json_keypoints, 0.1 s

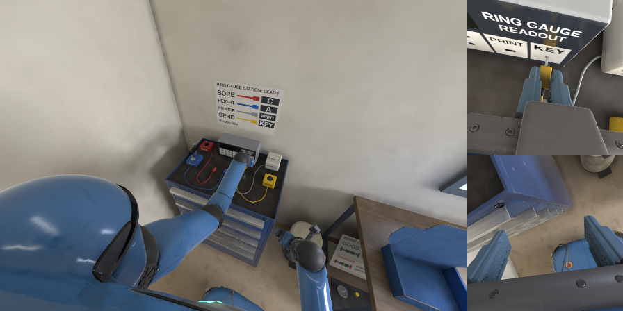R 407 -60 69, 43 17 -89, -18 -95 -27, 94. L 772 256 56, 68 4 -73, 6 -100 0, 15. Base. Camera 105 36 768, 66 32 -68, 44 -90 0
{"right": {"points": [355.1, -80.6, 175.1, 416.8, -6.1, 84.1, 396.6, -114.0, 53.4]}, "left": {"points": [690.0, 250.4, 143.9, 772.8, 238.3, 56.3, 770.6, 273.0, 56.3]}, "base": [0.0, 0.0, 0.000]}

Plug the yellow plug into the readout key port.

{"right": {"points": [354.8, -80.6, 175.1, 416.5, -6.0, 84.1, 396.4, -114.0, 53.5]}, "left": {"points": [698.7, 251.8, 144.2, 781.1, 246.6, 56.6, 780.0, 266.5, 56.6]}, "base": [-0.1, 0.0, 0.000]}
